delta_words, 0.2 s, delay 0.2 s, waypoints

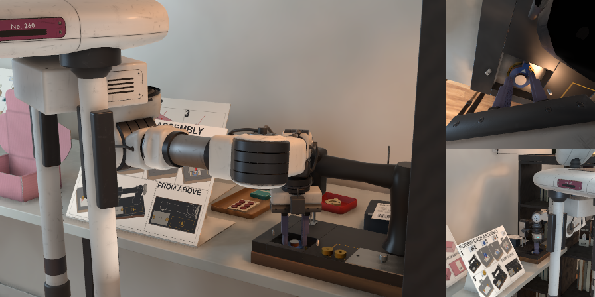R 159 598 1446, 1 100 0, 100 -1 3, 31. Base. Camera 1505, 0 26 97, 100 0 0

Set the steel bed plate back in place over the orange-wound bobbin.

R up 20 tipaway 0 B500500500
